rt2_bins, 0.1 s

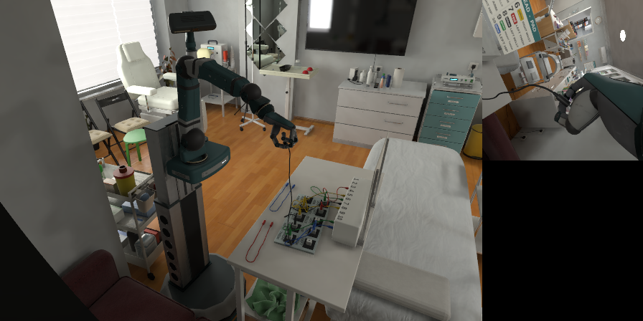R 590 -83 1404, 30 -41 -86, 92 35 15, 0, tips 18 41 106, 20 51 107, 7 46 63. Base. Camera 1026 -962 1915, -51 71 -49, 82 57 -3

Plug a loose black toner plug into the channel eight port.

0 127 122 128 129 126 125 255 128 128 128 128 128 128 128 128 128 128 128 128
